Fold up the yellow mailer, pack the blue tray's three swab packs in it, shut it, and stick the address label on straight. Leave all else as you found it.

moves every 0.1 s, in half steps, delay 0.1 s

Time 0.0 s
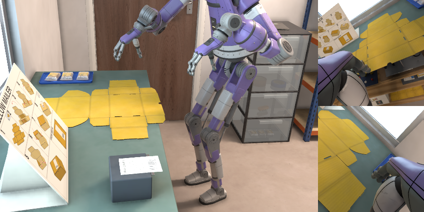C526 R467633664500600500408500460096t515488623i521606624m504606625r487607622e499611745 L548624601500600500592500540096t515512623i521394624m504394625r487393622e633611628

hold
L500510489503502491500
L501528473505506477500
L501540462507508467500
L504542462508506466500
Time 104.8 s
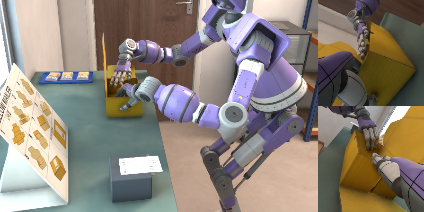C526 R464659626503594465479466408028t551605575i526643597m504653602r483644599e529640697 L467651565443580517513529405014t514463622i520434624m504433624r488433621e562633509

Rr498497504 Lt504477490
Rt500499503 Lm500506498
Lt504476490i500509497
hold
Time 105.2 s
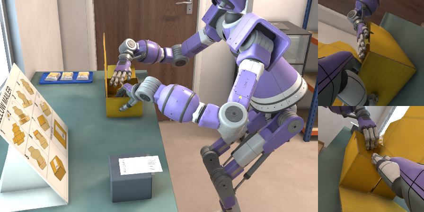C526 R465659626502594465479466408028t551605575i526643597m504653602r483647595e529640697 L467651565443581517513529405014t514464623i521435624m504434624r487433621e562633509

Rt498499502r498493508
Rt499498502r498492508
hold
Rt498499503r497496503 L497500506500500500500
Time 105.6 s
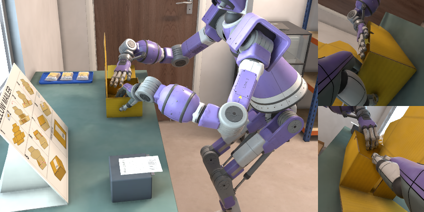C526 R465659626502594465479466408028t550605574i526643597m504653602r483643599e529640697 L467651565443581517513529405014t514464623i521435624m504434624r487433621e562633509

Rr497497502 L496500507492500500500
Rt499499504r498499502 L497502509484500499500
Rt498499504r499499502 L496502510482500496500t504476490
Rt498498504 L497502511480500497500
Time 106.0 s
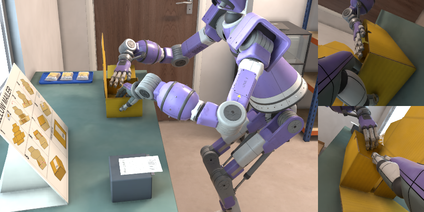C526 R465659626503594465479466408027t552606574i526643597m504653602r481645597e529640697 L467651565444582511513522403014t515464623i521435624m504435624r487435621e561632509

Rt498498504 L497502511480500497500
Rr500497504 L497504511480500497500t503475489r500502500
Rt500497504 L496504513480500497500
L497504511486500497500i500507498
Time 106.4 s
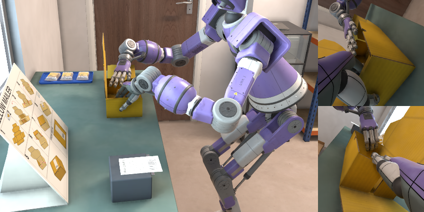C526 R465659626503594465479466408028t552605574i526643597m504653602r482645597e529640697 L467651565445583498514507401014t516465623i521436624m504436623r488437620e557630509

L497504509500500497500t502473488
Rr499496504 L499502504511502500500r500499501
Rt500498504 L500502503518502501500
Rt499498504r499496504 L499502501520500503500
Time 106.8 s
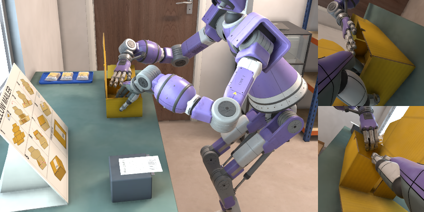C526 R464659626503594465479466408028t551605574i526643597m504653602r483645598e529640697 L467651565445584500513508401014t516465624i521436624m504437623r487437621e556630510

L499500501520500503500t501474488r500498500
L499500501523500503500
L497500500523500503500t502475489m501505498r500502499
L497500500518500501500t503476490r501506498
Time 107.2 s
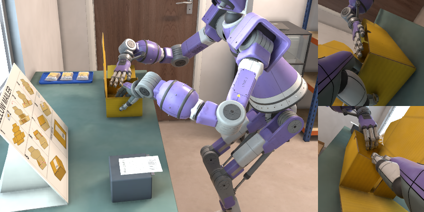C526 R465659627503594465479466408028t551605574i526643597m504653602r483644598e529640697 L467651565444582512514523404014t515464623i521435624m504434624r487434622e560632509

L497500503510500501500
L497500503
Lt503477490
Lm500507497
L497500503503500500500
hold
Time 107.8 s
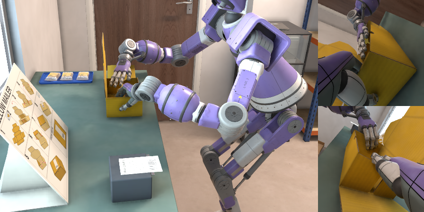C526 R464659627503594465479466408028t551605574i526643597m504653602r483644598e529640697 L467651565443581517513529405014t514463623i521435624m505434624r488433622e562633509

Li499508498
hold
R501524501
R500520503 Lt504478491
R500518503 Lr500507497
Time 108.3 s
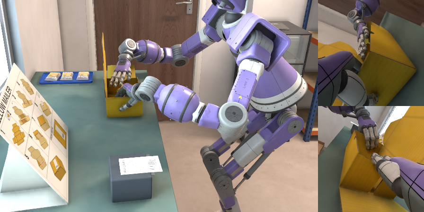C526 R465659627504594465478467408028t551605574i526643597m504653602r482644598e529640697 L467651565443581517513529405014t514463623i521435624m505434624r488433622e562633509

hold
R501518501r499498503
hold
Rt499499502r499499502
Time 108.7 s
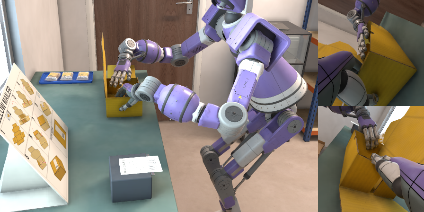C526 R465658627504594466478467408029t551604575i526643597m504653602r482645598e528640697 L467651565443581517513529405014t515463623i521435624m505434624r488434621e562633509

hold
hold
R500518503t500500501r499495506
L499500504500500500500t505475489i500509497m500508496
Rr500494506 L497500506494500497500
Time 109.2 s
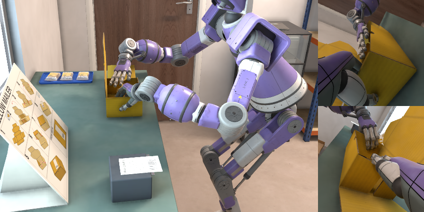C526 R465658627503594466479467408029t551604576i526643597m504653602r482647596e528640697 L467651565444581517513529405014t515463623i521435624m505434624r488434621e562633509

R500516500t499500500r500494506 L497500509489500494500t505472488i499512497m500510496
Rt500499500r500496504 L497498509487498493500i499511497
Rt500499501r499500500 L499498510487498493500
Rt498500501 L499498510487498493500t504473488i500510497
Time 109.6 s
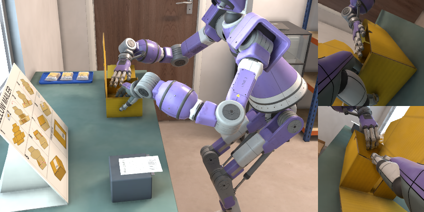C526 R465658627503594466479468408028t551605575i526643597m504653602r482642600e528640697 L467651565446584511514521403013t515463623i521436624m504435623r488435621e560631509

Rr499500500 L499498510487498493500t503477491i500507498m500507498r500504499
Rt498501501 L499500510487498493500t502484495i500503500m500504499r500502500
R500514503r500499501 L499500510487500493500t501490497i500501500m500502500r500501500
Rt499499501r500499501 L499502510487500493500t500497499i500501500m501500500r500499500
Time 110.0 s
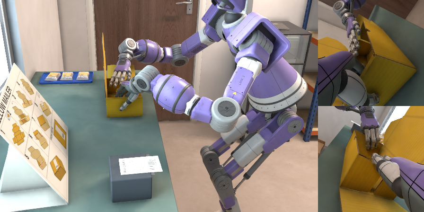C526 R465658627504594466478468408028t551605574i526643597m504653602r482645598e528640697 L467651566450587501516511402013t516465624i521436624m504437623r487437620e556629510

L499500507486498492500t500499499i500500499m500499500r500499500
R500514500t499499501 L499500507486498492500t500499499i500499500r500498500
R500514500t502498502 L499500507487498493500t500497499i500500499r500499500
Rt501499502 L499500507487498493500t500497499i500499500m500499500r500499500
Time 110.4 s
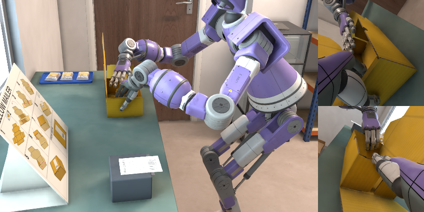C526 R465659627504594467478468408028t550606574i526643597m504653602r482645597e528640697 L467651567455589492517500402017t516468624i521435624m504436623r488436620e551627511

L500500506487500493500t500500499i500496500m500496500r500496500
Rt499499502r501499502 L500506506491500489500t500509499i500491501m500491501r500492501
Rt499499502 L500510503498502484500t500507499i500493501m500494501r500496501
L501518501508504477500t500509500i500492501m500494502r500496501
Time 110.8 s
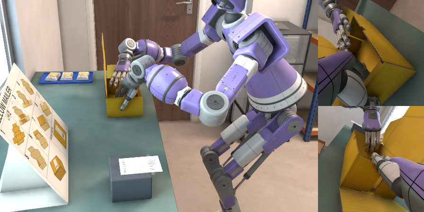C526 R465659627504594466478468408028t551605574i526643597m504653602r482646596e528640697 L468651567460590484518491402026t515472624i521430625m504431623r487432620e547626513

L503522500517504472500t500505500i500493500
Rr499497504 L503526500519504469500t500502501r500498500
Rr499496504 L501524499517504474500i501500500
L500514500508502486500i500504500r500499500
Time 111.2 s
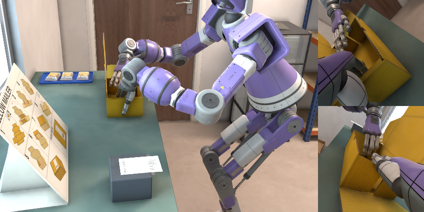C526 R465658627504594466478468408028t551605574i526643597m504653602r483647596e528640697 L469656568478597494514497401042t515480624i521420625m504425625r487428621e544626516

Li500506500
L500502500500500500500i500505500
Lt500497500i500500501r500502500
Lt500493499i500502500m500502500r500503500
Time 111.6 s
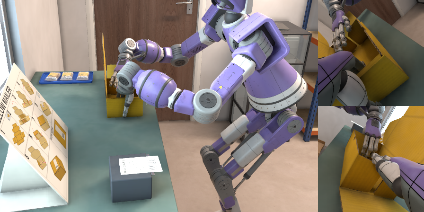C526 R465659627504594466478468408028t551605574i526643597m504653602r482644598e528640697 L470657568484599498512500401039t515479625i521425625m504425625r487427621e542626518

L499500499t501483496i500508499m500505499
Lt502476493i500514497m500507498
Lt503473490i499516496m500508498
Lm500505498
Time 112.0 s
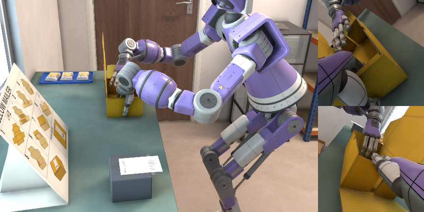C526 R465659627504594466478468408028t551605574i526643597m504653602r482644598e528640697 L470658568484599498513500401024t516470623i521431625m504430624r487430621e543626518

L500500503t502477491
Lt502478491i500511497m500503499
Lt503474489i500516495m500508498r500505500
Rr500499502 L499498501499500499500t503474489m501509498
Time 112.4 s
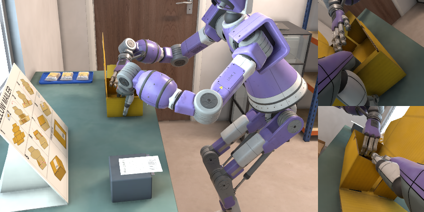C526 R465659627504594466478468408028t551605574i526643597m504653602r482644598e528640697 L470658567484599498513500401018t515465622i520433624m504433623r487430621e543626517

Lt503474489i500516496r500505500
Rr500499502 L497498503497500500500t503475489m500507499r500503500
Rr500499501 L499500504i499512496m500506499r500503500
Rr500499501 Lt502479490i499513495m500507498r500504500
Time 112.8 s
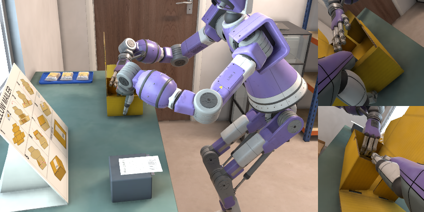C526 R465658627504594466478468408028t551605574i526643597m504653602r482646597e528640697 L470658567485599497513499401004t516458621i521439623m504439623r487436621e543626517

Rr499498503 Lt503478490i499514495m500507498
Rr499499501 L499498504499500499500t503477489r500503500
Lm500508497
Rr499501499 L499500501t503476489i500514495r501505498
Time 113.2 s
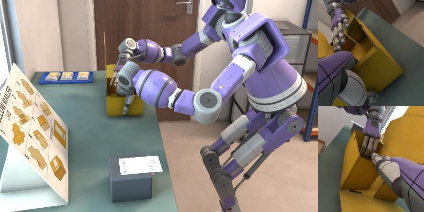C526 R465659627504594466478468408028t551605574i526643597m504653602r482645598e528640697 L470658567485599496513498401004t515459621i521440624m504440624r487439622e542626517

Rr500499500 L499500501499500501500m501508497
Rr500499500
Rr500499500 L499498501503500500500
Rr500499501 L500498500508500500500
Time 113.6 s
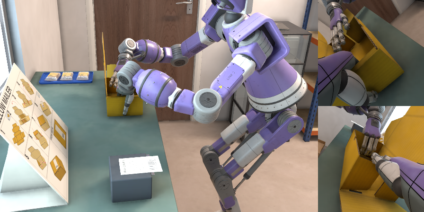C526 R465659627504594467478468408028t551605574i526643597m504653602r482644598e528640697 L470658567485599495513497401004t516459622i522440624m505440624r488440621e542626517

R500514500r501498502 L500498497516500501500m500509496r500503499
L500498497520500503500
Rr501498503 L500498497520498503500
L499498496520498503500
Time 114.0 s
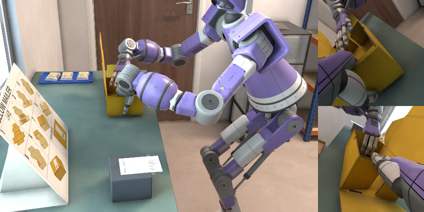C526 R465659627505594466478468408028t552605574i526643597m504653602r482643598e528640697 L470657567484599505512507401003t516459622i522440624m504440624r488440621e544627517

L499498496520500503500
Rr500501500 L499498496521500504500m500511495r500506498
Rr500501499 L499498496520500503500
hold
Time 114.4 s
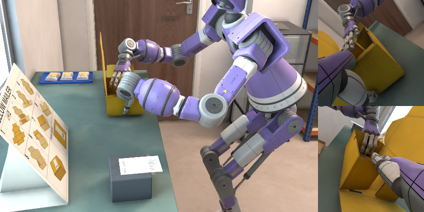C526 R465659627504594466478468408028t552605574i526643597m504653602r483644598e528640697 L470657567482597519512521403004t515459622i522440624m504440624r488439622e547630516

R501516501r499501499
Rr500499500 Li499511496
Rt499499503r500499501
Rr500498502
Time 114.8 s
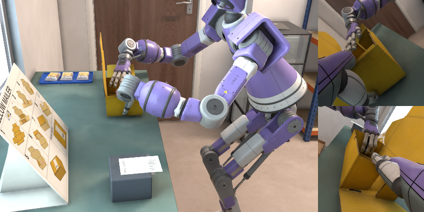C526 R465659627504594466478468408028t552605574i526643597m504653602r483645597e528640697 L470657566482596521513523404004t515460623i522442624m504441624r487440622e548630516

hold
Rt498499503 L500498500t503479491i499509497m501509495
L500504500t502484494i499505498m501507495r501504498
R500514500t498498503 L500510500t502488496i499503499m500506496r501503499
L500512500t501490497i499502500m500505497
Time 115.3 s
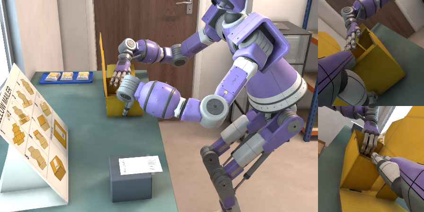C526 R465659627504594466478468408028t552605574i526643597m504653602r483645597e528640697 L470658566482596521513524404005t515461623i521441624m505441624r488440622e548630516

Rt498499503r499499502 L500514500t501492498i500501500m500504498r500502499
Rt499499503 L500520500t501493498i500501500m500503498
L500524500t501493498i500500499
Rt500499502r500498502 L500528500t501493498m500502499
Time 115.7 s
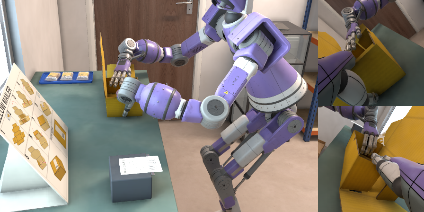C526 R465658627504594466478468408028t551605575i526643597m504653602r482646597e528640697 L470658566481595523513525404006t515462623i521441624m504441623r488440621e548631517

L500532500i500499500
Rt498499502 L500536500t501492497i500502500m500500501r500501500
Rt499499501 L500538500
Rr500500499
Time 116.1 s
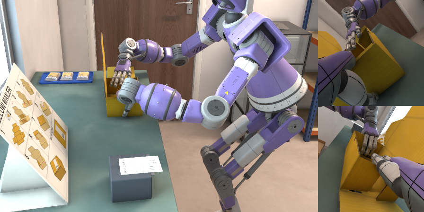C526 R465658627504594467479468408028t550605575i526643597m504653602r482644599e528640697 L470659566481595523513526404007t515462623i521440624m504440624r487440621e548631517

Rt501499501 L500540500
Rr500500498
Rr500500498
Rr500501497
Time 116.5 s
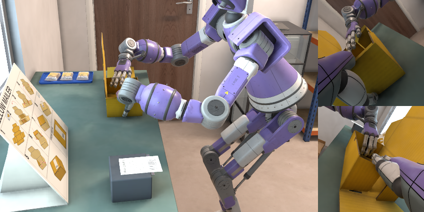C526 R465658627504594467479468408028t550605575i526643597m504653602r483644599e528640697 L470659566481595523513525404006t515461622i521440624m504440624r487439622e548631517

Rt501500501r500502496
Rt501500500r500503495
Rr499503494
Rt500499501r499503493 L501536501t502487496i500505498m500502499r500503499
Rr499503493 L501522501t504475489i499512495m500506497r501504498
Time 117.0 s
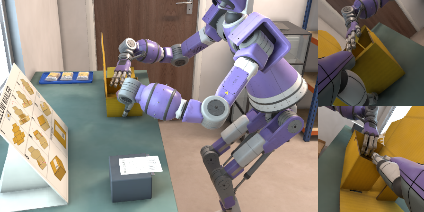C526 R465659627504594467479468408027t551606574i526643597m504653602r482646596e528640697 L470659566481595522513525404006t515461622i521440624m504440624r487439622e548631517

Rt500499502r499503493 L501512501503502500500t505466482i499517493m501509496r501506498
Rt499499502r500499502 L503508503500502503500
Rt498499503 L506506506497502506500t505469484i500514494m500507497r500504499
L510504507497502506500t504473487i500512495m500506497
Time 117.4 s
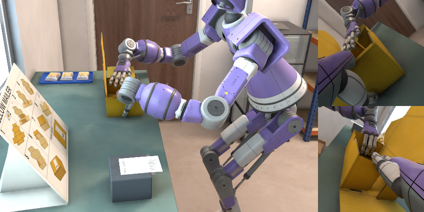C526 R465659627505594467478468408027t552606573i526643597m504653602r482648592e528640697 L470659566480596521513523404004t515460622i521442624m505441624r488440622e548631516

Rr501497504 L511500508496500507500t502483493i499507497m500504498r500503499
Rt497499503 L509498508496500507500t500496499i499502500m501501500r500501500
L506496508497502509500t499500500i499500500m501500500r500499500
Rt497499504r500500501 L507496507494502509500t500500499i500499500m500499500r500498500
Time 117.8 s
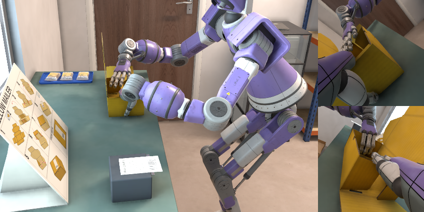C526 R465659627505594467478468408027t551606573i526643597m504653602r483645597e528640697 L471658567476596517512520403006t515462623i521441624m505441624r487440622e551632515

L507496507493500507500t500497499i500500499m500499500r500499500
L507496507494500506500t500497499i500499500r500499500
Rt499498503 L507496507494500506500t500500499i500496500m500496500r500496500
Rt499498503 L507496507493500507500t501507499i500491501m500492500r500492500
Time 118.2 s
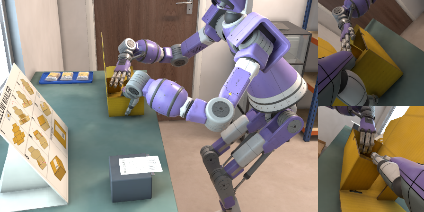C526 R465659627505594466478468408028t552605574i526643597m504653602r482645597e528640697 L473657568471595513511517402011t514466624i521441624m505440624r487439622e552631514

R499508501t499497504 L506496506492500506500t502505500i500495501m500496501r500496500
R500492503t498499503 L506496506492500506500t502510500i500492501m499493501r500493500
R503470508t497500503 L506496503493500504500t501507501r500496500
R506448525 L504498504494500500500t500507501i500494501m500493500r500494500
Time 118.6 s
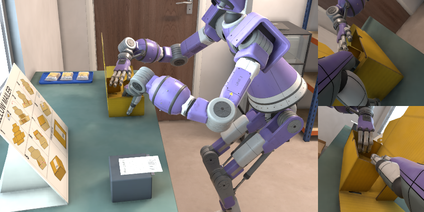C526 R465657627505594467478469407029t551604577i526643597m504653602r483645597e528639697 L474656569466594507510511401028t516475623i521431625m504432625r487431622e554631513

R509434548t504500498 L503500503496498496500m500496500
R513434566 L499502504496498493500t500505500i500496500m500495500r500495500
R515434576500502500500t505500497 L499502504496500490500t500503500m500497500r500497500
R511432580501508499500 L499502504496500490500t500505500i500495500m500495500r500495500
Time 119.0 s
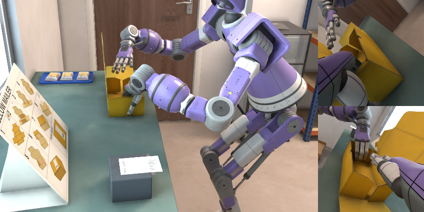C526 R467644638504595468478470407029t554604576i526643597m504653602r483645597e528634704 L474656570469595504511507401040t515481624i521426625m504425625r487425622e552630513

R505434575503518497500 L497502503496498490500t500503500m500497500r500497500
R498440568504526499500t501500500 L499504501496498490500t500505500i500495500m500496500r500495500
R492448559506534500500 L497502503496498490500t500503500i500497500r500497500
R489452554506536500500t501499500 L499502504496498490500t500505500i500496500m500495500r500496500
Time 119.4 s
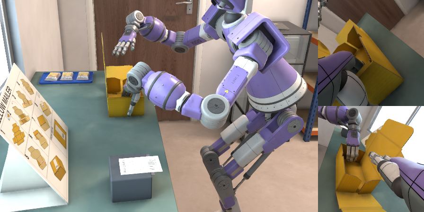C526 R468630654500595470464472411029t557604574i526643597m504653602r483645597e532627714 L474656570476597501512504401050t515486624i521420625m504421625r487420622e549629515

R489460543506532500500t499500500 L499502504496498490500t500503500m500497500
R493478524504518499500t499500500 L500502503496500490500t500505500i500495500m500495500r500495500
Rt498501500 L499502501496500490500t500503500i500497500m500498500r500497500
R499500501500500500500t498501500 L497502503496498490500t500505500i500495500m500495500r500495500
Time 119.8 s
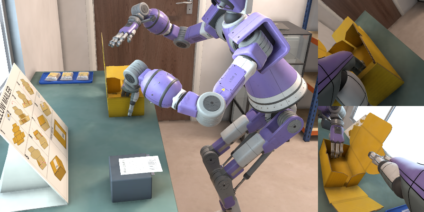C526 R466623661496596473448475418030t557603574i526643597m504653602r483645597e535622720 L474657571483599497513499401059t515490624i521416625m504416625r487415622e546628516

L499504504496498490500t500503500i500497500m500497500r500497500
Rt501500500 L499506504496498493500t500504500i500496500m500496500r500496500
Rt501500500 L499510501497500494500r500498500
L500518500
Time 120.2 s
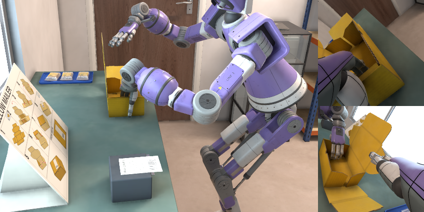C526 R466623661495596473449475418029t556604574i526643597m504653602r483645597e535622720 L474657571490599494515496401068t515495624i521411626m504411625r487411622e542627518

Rt501500500 L500520500
Rt499500500 L501522499
Li501499500
Rt497501500
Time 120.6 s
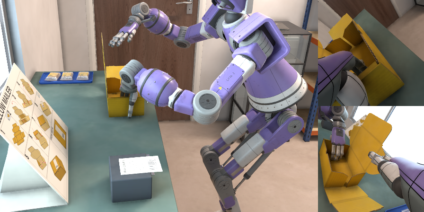C526 R466623661495596473449475418030t557603574i526643597m504653602r483645597e535622720 L474658572490599496514497401069t515496624i520412625m504411625r487410622e542628519

Rt498501500 Li501498500
hold
Rt502499500 Li501498501
R500498500t501500500
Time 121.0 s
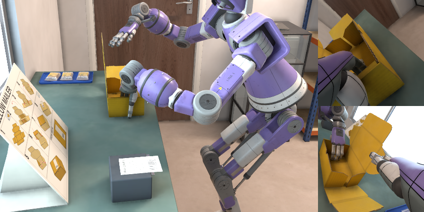C526 R466623661495596473449475418029t555604574i526643597m504653602r483645597e535622720 L474658572490599496514498401069t515496624i520412625m504411625r487410622e543628519

hold
Li502497500
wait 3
L501522499i501497501
L501526499
hold
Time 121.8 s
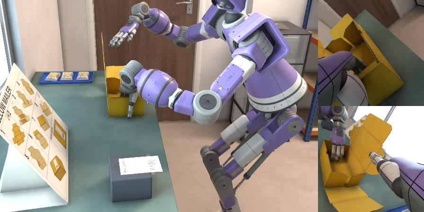C526 R466623661495596473449475418029t556604574i526643597m504653602r483645597e535622720 L474658572490599497514498401070t515496624i521411625m504411625r487410622e543628519

L501528499i501496500
hold
hold
Li502495500
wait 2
Rt501499501
Rt513489507i499494507m500497504r500499501
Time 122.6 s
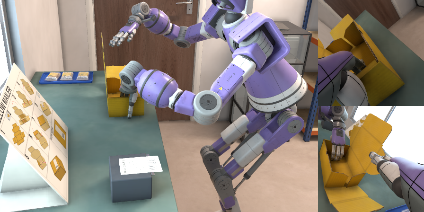C526 R466623661495596473449475418029t556604574i526643597m504653602r483645597e535622720 L474658572489599498514499401070t515496624i521411625m504411625r487410622e543628519

Rt523462523i497484515m500484513r501492508 Li501495501
Rt509433540i495470523m500472519r503481516
Rt472414542i496470519m500463516r504472519 Li501494500
Rt440420525m500473510r504474514
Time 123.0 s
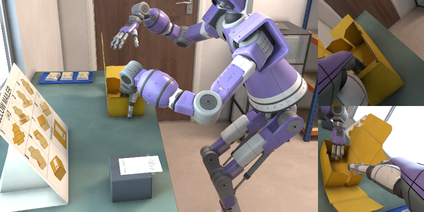C526 R466623661495596473449475418056t574554607i522621617m504630619r485631610e535622720 L474658571489599498514499401069t515496624i521412626m504411625r487410622e543628519

Rt449450508i499490504m500483504r502482508
Rt472476497r501491503 Li502494500
Rt491492498
hold
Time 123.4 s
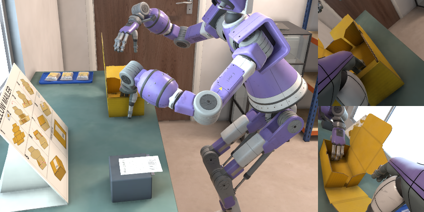C526 R466623661495596473449475418096t517490624i521606624m505607625r488608621e535622720 L474658571489599498514499401070t515496624i521411626m504411625r487410622e543628519

hold
Li502493500
hold
hold
L501528501i501493499
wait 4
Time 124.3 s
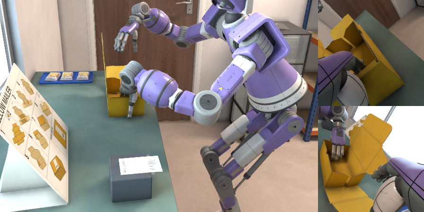C526 R466623661495596473449475418096t516488623i521606624m505607626r488607621e535622720 L474658571490599498514499401070t515496624i521411625m504411625r487410622e543628519

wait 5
Li502492500
hold
hold
R481518534490508490500t499506502i500494502m499496500r500496500
R465538567480514480500m499494500r500494500
R471560570477520478500i500495501r500494500
R486574554480522478500i500499500m500501500
